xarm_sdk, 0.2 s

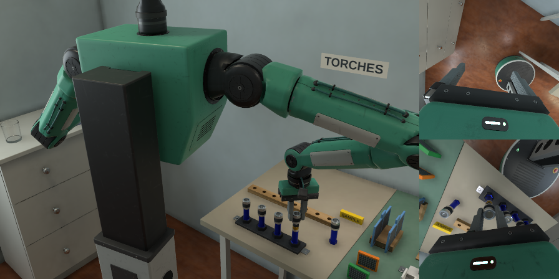R 229 -346 902, 0 0 -100, -53 85 0, 26. L 453 478 993, 0 0 -100, 0 -100 0, 110. Base. Camera -763 -580 1661, 79 42 -44, 45 -89 -4
right.set_servo_cartesian([228.6, -345.6, 902.2, -180.0, -0.2, -148.3])
right.set_gripper_position(203)
left.set_servo_cartesian([453.1, 478.4, 993.4, 179.9, 0.1, 0.0])
left.set_gripper_position(850)
base.move(0.0, 0.0, 0.0)

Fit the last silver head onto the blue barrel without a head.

right.set_servo_cartesian([229.4, -345.8, 899.7, -180.2, 0.4, -148.3])
right.set_gripper_position(160)
left.set_servo_cartesian([453.2, 478.4, 993.3, 179.9, 0.2, 0.0])
base.move(-0.1, 0.0, 0.0)
